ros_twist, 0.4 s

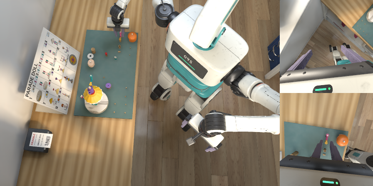R 133 -503 81, -7 -7 -99, -69 73 0, 31. L 357 258 403, 0 0 -100, 0 -100 0, 128. Base. Camera 663 206 1436, -24 -23 -94, -73 69 2

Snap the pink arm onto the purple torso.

right_twist: {linear: {x: 0.002, y: 0.005, z: -0.043}, angular: {x: 0.02, y: 0.02, z: -0.02}}
right_gripper: {position: 0.031}
left_twist: {linear: {x: 0.000, y: 0.000, z: 0.000}, angular: {x: 0.00, y: 0.00, z: 0.00}}
left_gripper: {position: 0.128}
cmd_vel: {linear: {x: 0.000, y: 0.000}, angular: {z: 0.000}}
